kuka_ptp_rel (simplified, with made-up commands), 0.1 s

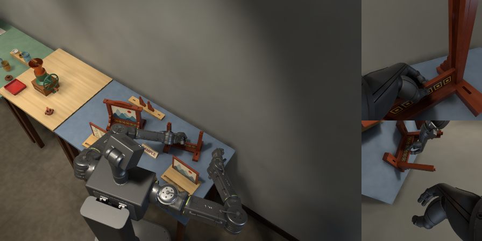R joints 94 95 -110 130 26 -37 4, 480 -389 1032, 56 -52 -65, 68 73 0, 31, tips 12 17 104, 20 61 105, 5 61 105, -8 34 56, -18 32 50. L joints 69 2 -98 66 34 -46 98, 588 -133 869, 2 -39 -92, -100 -2 -1, 3, tips 14 -31 104, 20 -47 105, 6 -47 105, -8 -36 47, -19 -35 43. Torso joints 772. Base. Camera -416 -392 2523, 57 17 -81, 33 -94 4

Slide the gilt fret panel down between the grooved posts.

R: PTP_REL {A1 0.00, A2 -0.06, A3 0.00, A4 -0.02, A5 0.00, A6 -0.04, A7 0.02}
R: GRIP(30.9)
L: PTP_REL {A1 -0.06, A2 -0.05, A3 -0.06, A4 -0.18, A5 0.00, A6 0.15, A7 -0.01}
L: GRIP(0.0)
